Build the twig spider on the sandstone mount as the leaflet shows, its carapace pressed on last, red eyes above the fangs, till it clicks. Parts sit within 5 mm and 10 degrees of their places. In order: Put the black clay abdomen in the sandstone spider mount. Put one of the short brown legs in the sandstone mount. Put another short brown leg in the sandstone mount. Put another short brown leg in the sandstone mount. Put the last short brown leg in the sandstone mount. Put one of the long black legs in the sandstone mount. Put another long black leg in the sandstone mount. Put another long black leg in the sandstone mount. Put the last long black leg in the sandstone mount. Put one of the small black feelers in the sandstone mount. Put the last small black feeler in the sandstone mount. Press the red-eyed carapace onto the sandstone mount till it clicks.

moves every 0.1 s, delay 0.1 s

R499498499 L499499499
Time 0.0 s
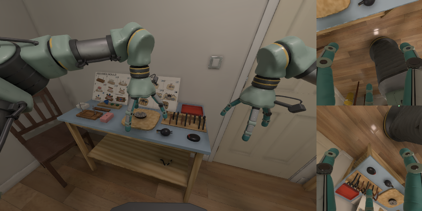C531 R580568329500600500400500500142t500418647i571541647m429541647e624536281 L484561332500600500600500500142t500582647i571459647m429459647e420514304

L494499498
L487499496
L471499492
L454499488
L438499485
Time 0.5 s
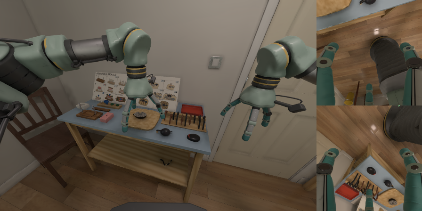C531 R580568329500600500400500500142t500418647i571541647m429541647e624536281 L480561331500600500600500500142t500582647i571459647m429459647e416514303

L428499483
L424499482
L423499482
L423499482
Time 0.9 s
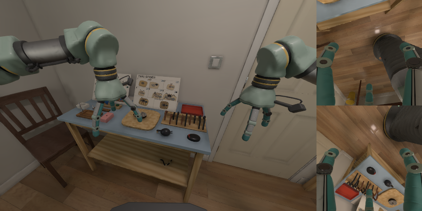C531 R580568329500600500400500500142t500418647i571541647m429541647e624536281 L457561326500600500600500500142t500582647i571459647m429459647e396516293

L423499481
L423499481
L423499481
L426499482
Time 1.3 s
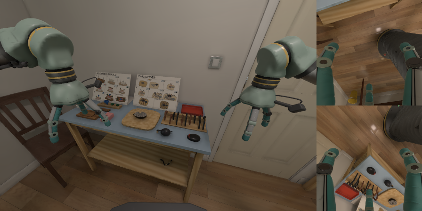C531 R581568330500600500400500500142t500418647i571541647m429541647e624536281 L430561319501600500600499500142t500582647i571459647m429459647e377520276

L430499483
L443499486
L459499490
L476499495
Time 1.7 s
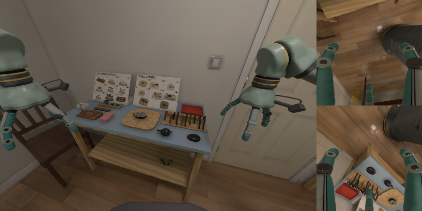C531 R581568330500600500400500500142t500418647i571541647m429541647e624536281 L406561313501600500600499500142t500582647i571459647m429459647e366526260

hold
L497498499
hold
hold
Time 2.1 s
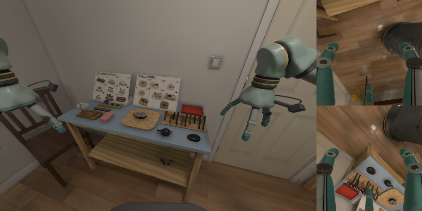C531 R581568330500600500400500500142t500418647i571541647m429541647e624536281 L399561312500600500600500500142t500582647i571459647m429459647e364527257

R500499498
hold
hold
L501497498
hold
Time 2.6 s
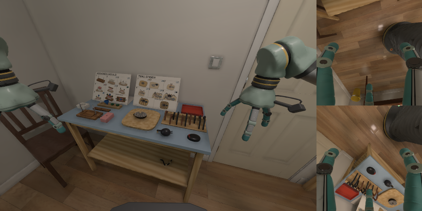C531 R581568330500600500400500500142t500418647i571541647m429541647e624536281 L399561312500600500600500500142t500582647i571459647m429459647e364527257

hold
hold
hold
R500497499 L500497499
R500491499e499493502 L500491499e501492502
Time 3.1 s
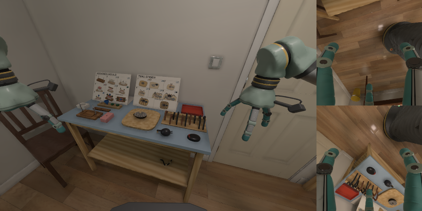C531 R581568330500600500400500500142t500418647i571541647m429541647e624536281 L399561312500600500600500500142t500582647i571459647m429459647e364527257

R500483499e499484502 L500483499e501484502
R500474499e499476502 L500474498e501476502
R500469499e498471501 L500468498e502471502
R500468499e498471501 L500468498e502471502
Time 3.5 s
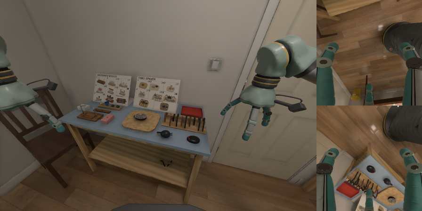C531 R580567330500600500400500500142t500418647i571541647m429541647e624537281 L399560312500600500600500500142t500582647i571459647m429459647e364528256

R501471499e498473501 L500471499e502472502
R501474499e499476501 L501474499e501475502
R501476499e499477502 L501475499e501476502
R500476499e499477502 L501476499e501476502
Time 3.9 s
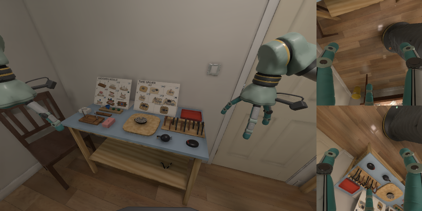C531 R581566330500600500400500500142t500418647i571541647m429541647e624536281 L399559312500600500600500500142t500582647i571459647m429459647e365527256

R500476498e499477502 L500476499e500476502
R500475498e499476502 L500476499e500475502
R500475498e500476502 L500475499e500475502
R500479499e500478502 L500478498e499477502
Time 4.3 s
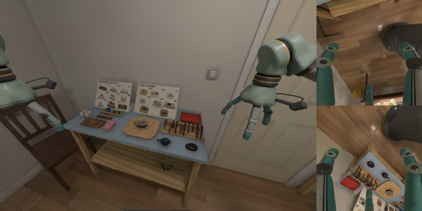C531 R581567330500600500400500500142t500418647i571541647m429541647e624536281 L399559312500600500600500500142t500582647i571459647m429459647e365527256

R500486499e500485502 L500485498e499484502
hold
hold
hold
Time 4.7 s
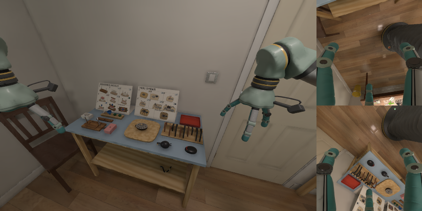C531 R580569330500600500400500500142t500418647i571541647m429541647e624536281 L399561312500600500600500500142t500582647i571459647m429459647e364527256

hold
hold
hold
B501502499
B505506498
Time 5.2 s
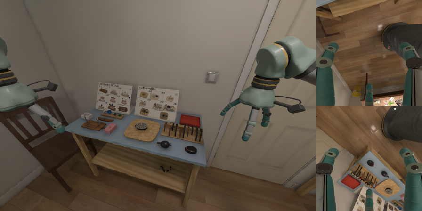C531 R580568330500600500400500500142t500418647i571541647m429541647e624536281 L399561312500600500600500500142t500582647i571459647m429459647e364527256

B510513496
B516520494
B521526491
R496498501 B526532489
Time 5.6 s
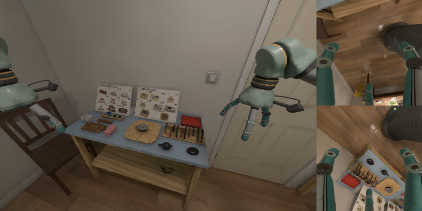C531 R580569330499600500400499500142t500418647i571541647m429541647e624536282 L399560313500600500600500500142t500582647i571459647m429459647e364527256

B530539487
B534544485
B538547484
B541551483
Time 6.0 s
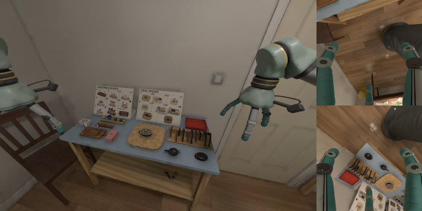C531 R580568330500600500400500500142t500418647i571541647m429541647e626536281 L399561312500600500600500500142t500582647i571459647m429459647e366527254

B543554482
B545556480
B546557480
B546557481
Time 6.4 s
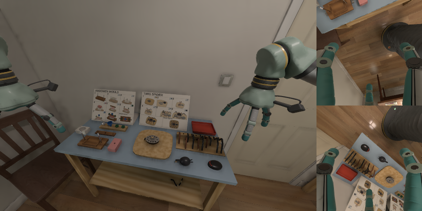C531 R581568330500600500400500500142t500418647i571541647m429541647e627536280 L399561312500600500600500500142t500582647i571459647m429459647e367527253

B545556481
B544555481
B542553482
B540550483
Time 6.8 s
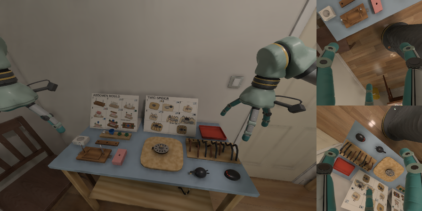C531 R581568329500600500400500500142t500418647i571541647m429541647e627536280 L399561312500600500600500500142t500582647i571459647m429459647e367527253

B536546484
B533541486
B529536488
B524530490
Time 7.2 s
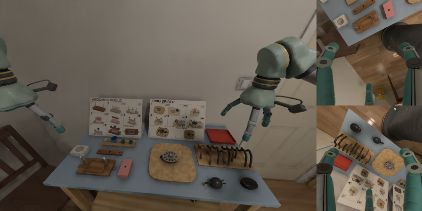C531 R581568329500600500400500500142t500418647i571541647m429541647e627536279 L400561312500600500600500500142t500582647i571459647m429459647e367527254

B518524492
B513517494
B508511496
hold
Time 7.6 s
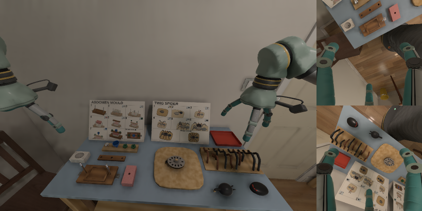C531 R581568329500600500400500500142t500418647i571541647m429541647e626536280 L400561311500600500600500500142t500582647i571459647m429459647e366527255

hold
hold
hold
hold
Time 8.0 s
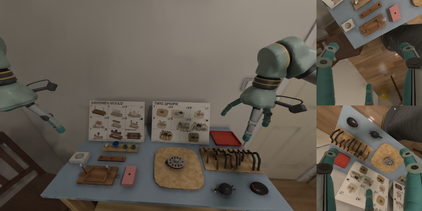C531 R581568329500600500400500500142t500418647i571541647m429541647e624536281 L399560312500600500600500500142t500582647i571459647m429459647e364527257

hold
hold
hold
hold
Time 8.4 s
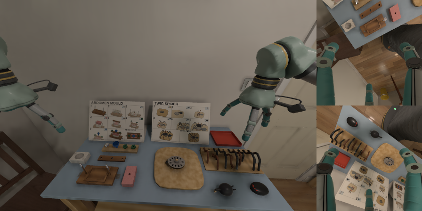C531 R581568330500600500400500500142t500418647i571541647m429541647e625536281 L399561312500600500600500500142t500582647i571459647m429459647e364527256

hold
hold
hold
R500502498500495500500t500506500i495497500m505497500
R500507496500488500500t500512500i490494500m510494500
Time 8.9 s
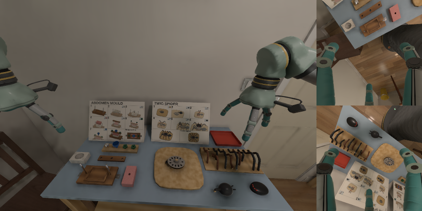C531 R581568330500600500400500500142t500418647i571541647m429541647e624536281 L399561312500600500600500500142t500582647i571459647m429459647e364527256

R501515494500475500500t500511500i490494500m510494500
R502523492500464500500t500509499i491495499m509495499
R503529490500454500500t500506500i491495500m509495500
R503532489500448500500t500505500i490495500m510495500
